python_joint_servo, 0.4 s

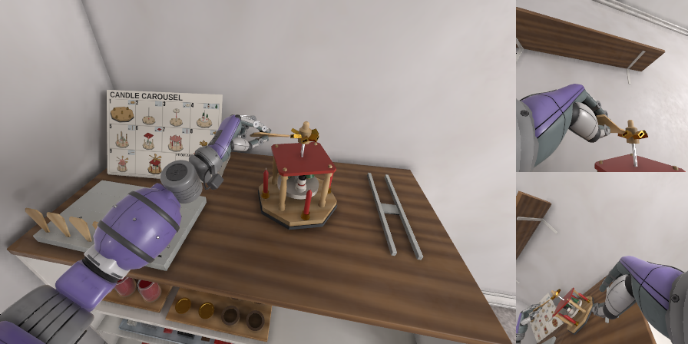R joints 1 58 38 85 139 -58 3, 437 -456 1020, 32 93 -18, 95 -33 1, 15, tips 15 26 125, 15 68 126, 7 43 74, -10 41 66. L joints 62 27 -28 87 121 -9 -52, 681 79 1057, 60 -74 -29, -54 -11 -83, 0, tips 16 -37 124, 25 -52 126, 6 -51 125, -10 -43 57. Torso joints 418. Base. Head 9 36. Camera 177 13 1315, 80 12 -59, 15 -99 0
right.servo_j([0.010, 1.009, 0.656, 1.479, 2.430, -1.016, 0.048])
right.gripper.move(0.015)
right.move_thumb(0.015, 0.026, 0.125)
right.move_index(0.015, 0.068, 0.126)
right.move_middle(0.007, 0.043, 0.074)
right.move_ring(-0.010, 0.041, 0.066)
left.servo_j([1.074, 0.463, -0.483, 1.514, 2.117, -0.151, -0.901])
left.gripper.move(0.000)
left.move_thumb(0.016, -0.037, 0.124)
left.move_index(0.025, -0.052, 0.126)
left.move_middle(0.006, -0.051, 0.125)
left.move_ring(-0.010, -0.043, 0.057)
torso.move(0.418)
base.move(0.000, 0.000, 0.000)
head.move(0.155, 0.633)

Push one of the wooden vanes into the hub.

right.servo_j([0.009, 1.008, 0.657, 1.481, 2.429, -1.015, 0.049])
right.move_thumb(0.015, 0.025, 0.125)
right.move_ring(-0.010, 0.041, 0.065)
left.servo_j([1.025, 0.375, -0.378, 1.510, 2.077, -0.216, -1.032])
left.move_thumb(0.017, -0.045, 0.121)
left.move_index(0.023, -0.047, 0.124)
left.move_middle(0.006, -0.047, 0.123)
